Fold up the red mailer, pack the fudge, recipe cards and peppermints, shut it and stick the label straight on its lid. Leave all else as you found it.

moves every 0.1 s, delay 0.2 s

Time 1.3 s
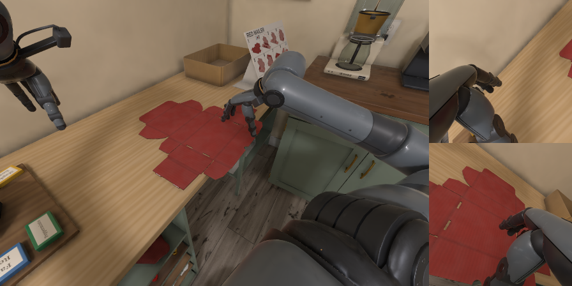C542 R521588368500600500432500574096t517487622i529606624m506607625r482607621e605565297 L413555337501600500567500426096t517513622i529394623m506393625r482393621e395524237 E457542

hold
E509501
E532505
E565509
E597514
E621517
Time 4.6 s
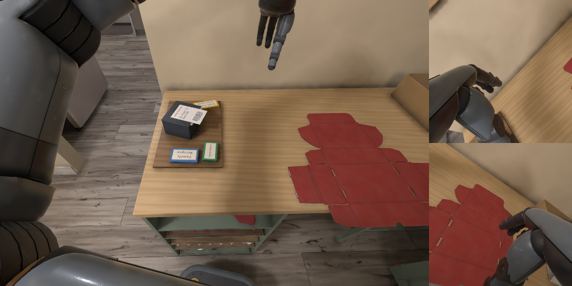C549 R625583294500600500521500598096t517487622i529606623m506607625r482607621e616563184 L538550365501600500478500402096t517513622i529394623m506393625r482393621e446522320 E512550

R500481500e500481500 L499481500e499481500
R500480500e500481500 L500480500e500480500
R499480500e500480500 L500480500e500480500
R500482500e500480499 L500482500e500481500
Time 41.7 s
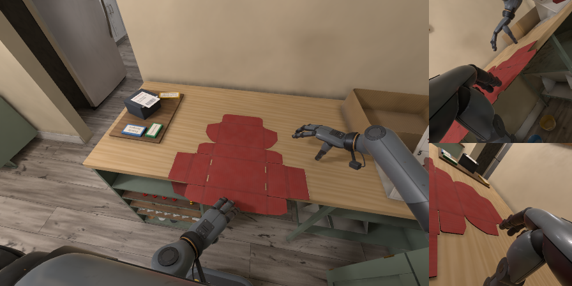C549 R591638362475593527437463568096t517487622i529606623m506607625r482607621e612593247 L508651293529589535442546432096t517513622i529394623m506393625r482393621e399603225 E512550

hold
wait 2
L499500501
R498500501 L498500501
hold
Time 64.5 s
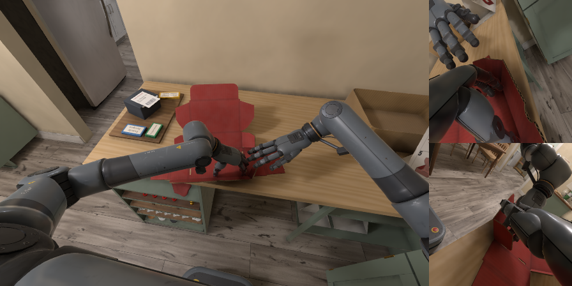C549 R554630335489599498401489490029t557603574i533643596m506654600r478645596e610589256 L516645333500600500401500488083t517503624i528404625m506404625r483403621e411596294 E512550

R490483485500517495500 L496505481499506500500
R490483484500517495500 L493504481499508500500
R491486486500515495500 L491501482500510500500t502498500
R495493493 L491501482500510500500
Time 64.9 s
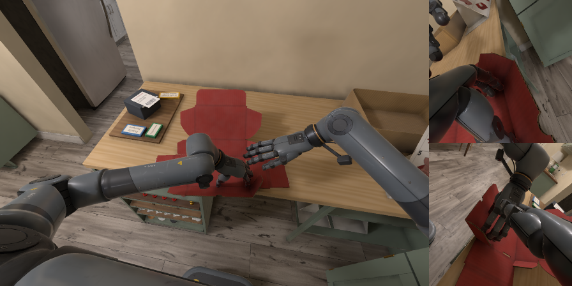C549 R550622328497600500401497517028t557603574i533643596m506653601r478644597e615587247 L517647324500600500400500493084t516504624i528403625m506404625r483403621e409596292 E512550

L492498488500509500500
R500500501 L496488502
L497477516499503499500
L493471524499505500500t499501500
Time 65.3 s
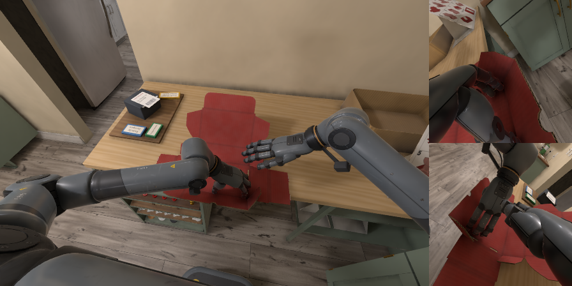C549 R549620325500600500404500527028t557603574i533643596m506653601r478644597e616586246 L513644319500600500400500507082t518502624i528403625m506404625r483403621e405593292 E512550

L487468526
L480468524500499500500
L472472520500495500500t500505500i500496500m500495500r500496500
L467478516500492499500t500510498i501494499m500489499r499490500
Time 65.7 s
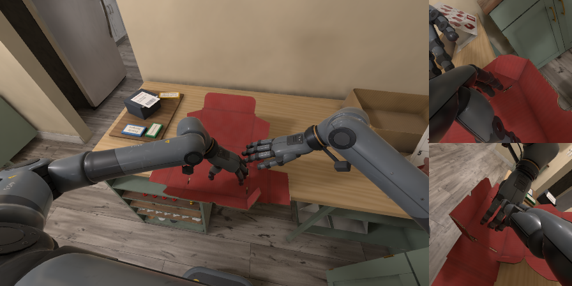C549 R549620325500600500404500526028t557603574i533643596m506653601r478644597e616586246 L507631329500600500401500510083t517503624i528403625m506404625r483403621e402584297 E512550

L463486514500491498500i501493499
L459497512500492498500i501494499m500494500
L455506511500493497500m500498500
L454511511500494496500
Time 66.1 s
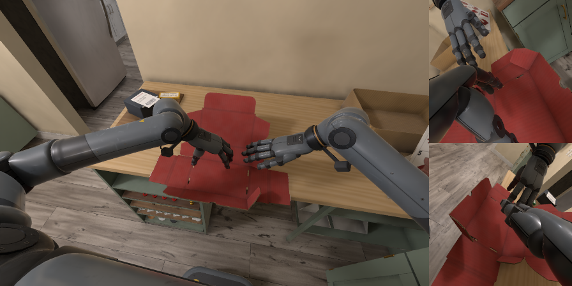C549 R549620325500600500404500526028t557603574i533643596m506653601r478644597e616586246 L491625336503600500400503498096t517512622i529395624m506394624r482393621e391575290 E512550

L454513511501494496500
R500500499500501500500 L454513511501494496500
L453513511500494497500
R501500500 L453513511500494497500
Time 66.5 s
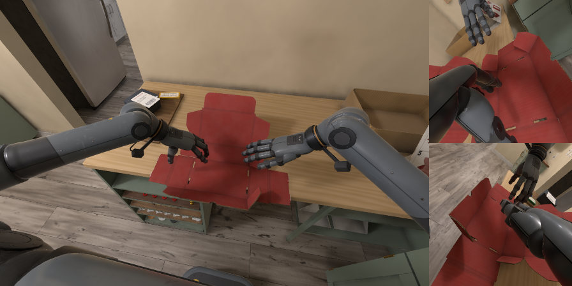C549 R549620325500600500404500526028t557603574i533643596m506653601r478644597e616587245 L474629340509600502401509490096t517513622i529395624m506393624r482393621e382567277 E512550

L454513511500494496500
L454513511500494496500
L460511509500495497500e496498488
R499500500 L478506504
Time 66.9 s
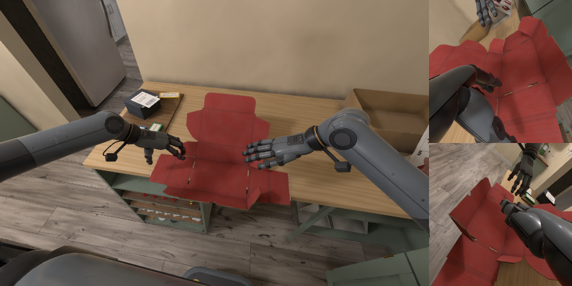C549 R549620325500600500404500527028t557603574i533643596m506653601r478644597e616586245 L451635346516599503404516479096t517513622i529395624m506393624r482393621e378564269 E512550

hold
R501500500 L501500500
hold
hold
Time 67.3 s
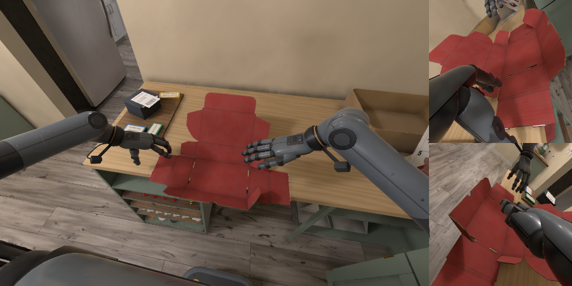C549 R549620325500600500404500527028t557603574i533643596m506653601r478644597e616587245 L445637347517598504404518477096t517513622i529395624m506393624r482393621e378564268 E512550

hold
hold
Rt506496502i500497503m500499501
R500500500t521476515i499489513m500491509r501488511
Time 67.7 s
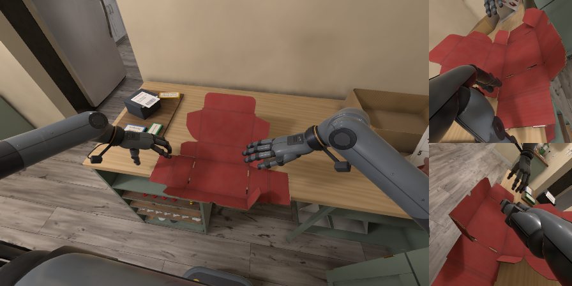C549 R549620325500600500404500527028t558603574i533643596m506653601r478644597e616586245 L445637347517599504404517477096t517513622i529395624m506393624r482393621e378564268 E512550

Rt520447533i498480518m500480516r506444523
Rt494420545i497472521m500465520r509406500
Rt449408537i497474517m500464516r507412460
Rt441431519m500476508
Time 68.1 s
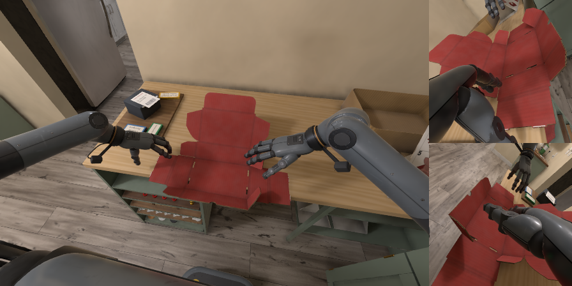C549 R549620325500600500404500527054t578558604i531624614m506633617r483591619e616586245 L445637347517599504404517477096t517513622i529395624m506393624r482393621e378564268 E512550

Rt460463503i499491504m500487502
Rt485482496m500495500
Rt492493498r500500495
hold
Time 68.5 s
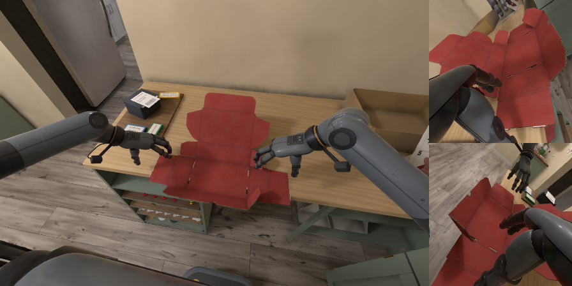C549 R549620325500600500404500527096t523490623i529606623m506607624r487540570e616586245 L445637347517599504404517477096t517513622i529395624m506393624r482393621e378564268 E512550

Rr500500497 Lt507496502i500495498m500499500
Lt535475502i501489495m500491499r500496499
Lt558444489i503474485m500478495r499486494
Lt553418469i504466476m500465485r498475487
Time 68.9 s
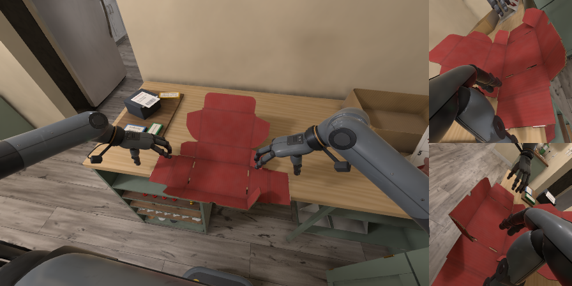C549 R549620325500600500404500527096t517488622i529606623m506607624r487540567e616586245 L445637347517599504404517477096t527508624i529393623m506391624r482392621e378564268 E512550

Lt516410453i503471477m500466480r497471481
Lt488433461i502482483m500480486r498477482
Li501495494m500491492
Lt488488494i500498497m500495496r499494494
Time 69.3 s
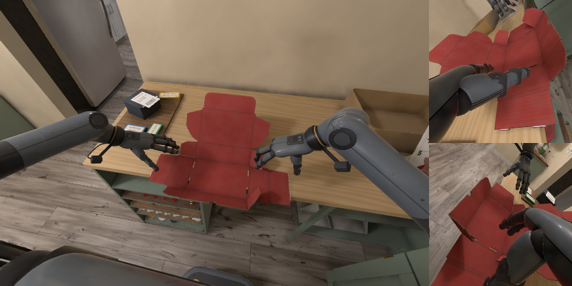C549 R549620325500600500404500527096t517488622i529606623m506607624r487540567e616586245 L445637347517599504404517477034t570406578i533358598m506352606r479360601e378564268 E512550

Lt492495498m500496496
Lt494497499m500497497
hold
L501500500e501514494
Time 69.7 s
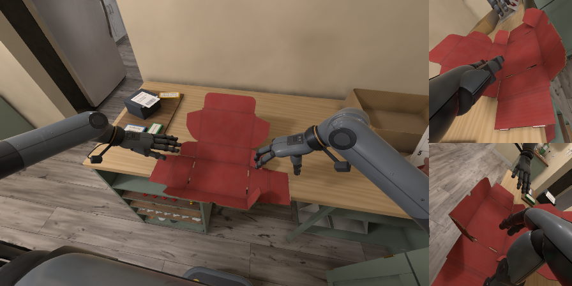C549 R549620325500600500404500527096t517488622i529606623m506607624r487540567e616586245 L445637347517599504404517477029t560398575i533358597m506348602r478356597e378564268 E512550

Le503527489
Le505532487
L499500500e508533487
Le511535488
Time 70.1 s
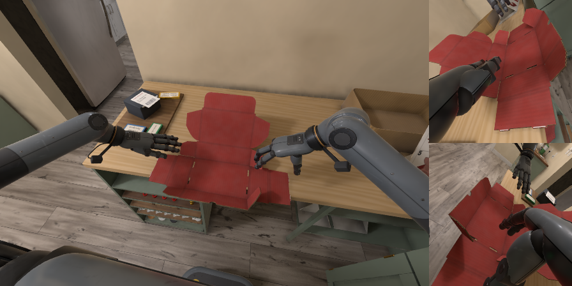C549 R549619325500600500404500527096t517488622i529606623m506607624r487540567e616586245 L446637348517598504404517477028t558397574i533358597m506347601r478356597e379573264 E512550

Le514535489
Le516535490
L500500500500499500500e515528493
Le508514496
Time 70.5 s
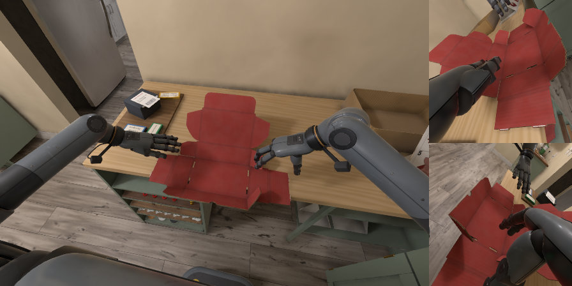C549 R549619325500600500404500527096t517488622i529606623m506607624r487540567e616586245 L445637347517598504404518477028t558397574i533358597m506347601r478356597e385588260 E512550

hold
hold
hold
hold
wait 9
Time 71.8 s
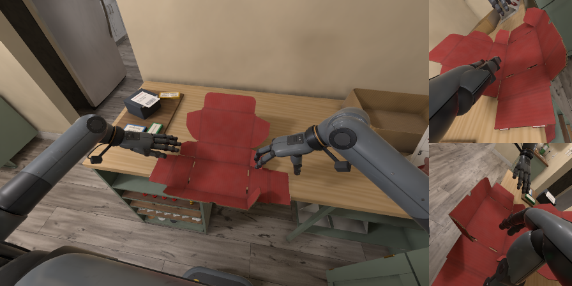C549 R549619325500600500404500527096t517488622i529606623m506607624r487540567e616586245 L445637348517598504404518476028t558397574i533358597m506347601r478356597e387592259 E512550

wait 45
Lt503502501i500501502
Lt519519511i499509510m500506506r501509508
Lt522547530i498519518m500521516r505545523
Lt501576544i497527521m500532520r508588506
Lt458591540i497526517m500538516r508591468
Lt441575522i498519510r504560451
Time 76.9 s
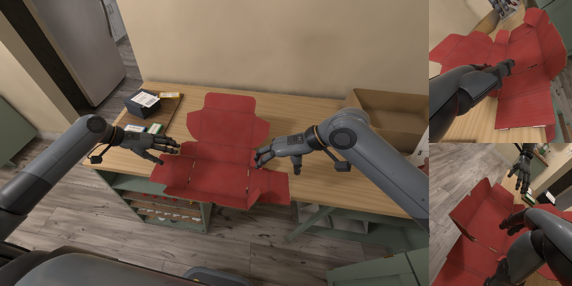C549 R549619325500600500404500527096t517488622i529606623m506607624r487540567e616586245 L445637348517598504404518476059t575451609i531379616m506372619r485422617e387592259 E512550

Lt452544505i499511505m500515503
Lt476521497r500503488
Lt491508498r500501494
Lt496504499r500500496
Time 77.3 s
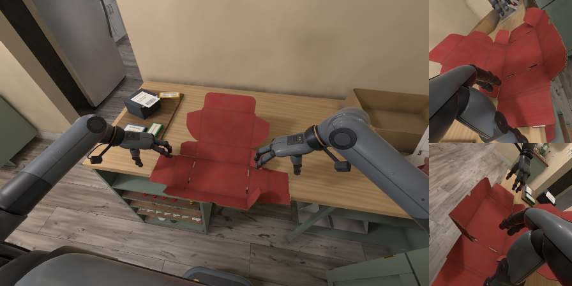C549 R549619325500600500404500527096t517488622i529606623m506607624r487540567e616586245 L445637348517598504404518476096t520511623i529393623m506393624r487460571e387592259 E512550

hold
Rt500507501i500495501m500498500 L502499500500501501500t499499500i499505501m500502500
R506501507501498506500t500513501i499488501m500492500 L519498498500505503500t500493501i499509501m500506500
R513502515502495513500t500517501i498484501m500488500 L541496495500510507500t500490502
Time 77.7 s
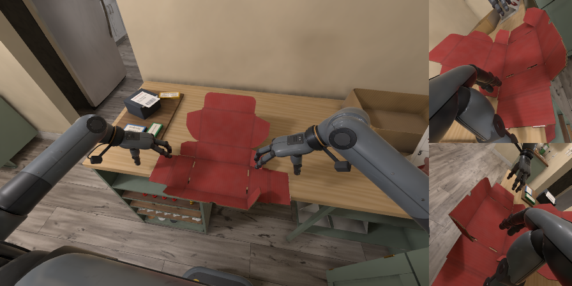C549 R549619325500600500404500527096t517489622i529605623m506607624r487540567e616586246 L446637348517599504404517477096t517513622i529395624m506393624r487460567e387592259 E512550

R517503519502495515500t500514500i499486500m500487500 L553495494499512509500t500492501i500505500m500506500
R516504519502497515500t500514500i499487500m500488500 L555495494499512509500m500506500
R512504516500500514500t500514500i499487500m500488500 L553497494499512507500t500495501i500503501m500503501r500500499
R509504513497503512500t500513500i499487500m500488500 L549501494500511505500t499500500i500500501m500503500
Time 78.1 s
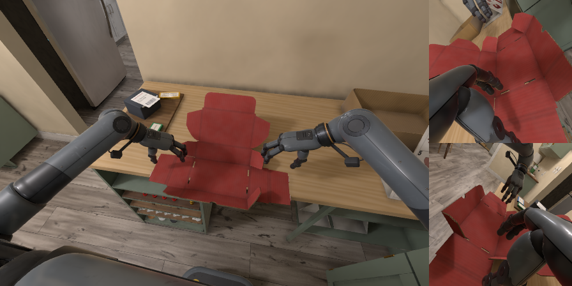C549 R554621334476597503405476521062t517509623i527585624m506591624r487540567e614590246 L469635344503600501400503496083t517503624i528404625m506402624r487460567e391592271 E512550

R506505511494506509500t500512500i499488500m500488500 L545506494500509503500i500499500m500501500
R504506509492509507500t500509500i499489500m500488500 L543511495500508501500t500502500
R503506508490512506500t500508500i500496500m500488500 L541513495500508500500t500501500
R502506506488513506500t500501500i500496500m500489500 L540514495500507499500
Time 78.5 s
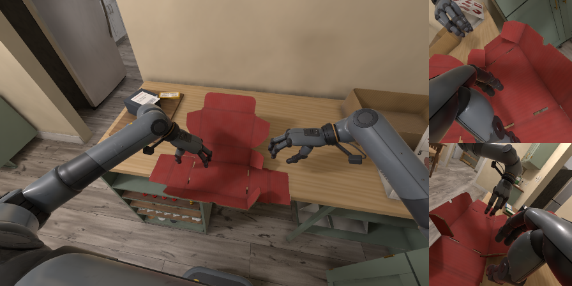C549 R557623338464593498411467531036t517522623i526572624m506578624r487540567e611593248 L486638342499600500400499509083t517503624i528404625m506403624r487460566e401596284 E512550

R502506505488512505500t500502500i500497500m500495500 L528515497500504499500
R502507506489512505500t500499500i500500501m500499500 L513516498500502499500
R502507506489513505500t501509498i500496499m500497499r500500499 L504516499
R502507505488513505500t500502500i500499500m500498500r500499500 L501517500
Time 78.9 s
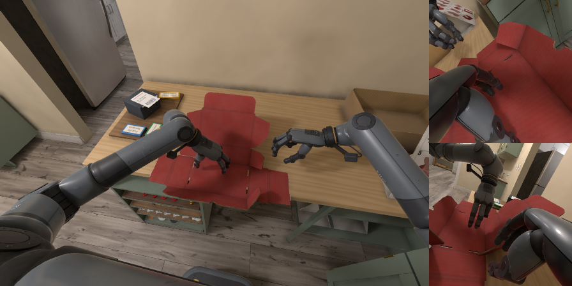C549 R557625340455589489422467553027t517525623i525568625m506569624r487540567e610594247 L499644340499600500401499516083t517503624i528403625m506403624r487460566e409600288 E512550

R502506505489512505500t500506499i500495499m500496499r500500499 L500511500501500500500
R503507506489512506500t499497501i500501501m500500501r500500501
R504509507488513506500t500502500i500499500m500499500r500501500
R503508507488513505500t500498501i500502501m500501501r500500501 Li500501500m500498502
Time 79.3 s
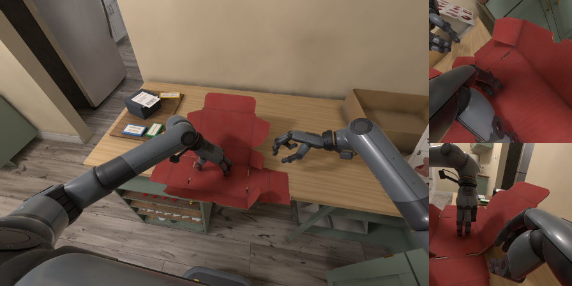C549 R558628343445582483437472572019t517529623i525565624m506566624r487540566e610595247 L500647341501600501401501516083t517503624i528403625m506405623r487460566e410601289 E512550

R503507507489513505500i500501500e502499497 Lm500497502
R503508507489512505500
R503508506488512506500
R502508506488513506500 Lm500496502
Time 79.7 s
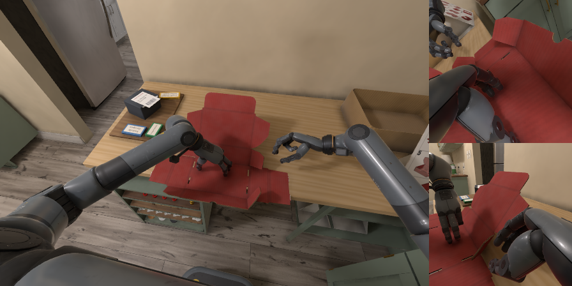C549 R559631346434572481456484589022t517528624i525567625m506566625r487540567e610596246 L500647341501600501401501517082t517504624i528404625m506405624r487460566e410601288 E512550

R502508506489513505500
R503508506489512505500 Lm500495502
R503508506488512505500
R502508507488512505500
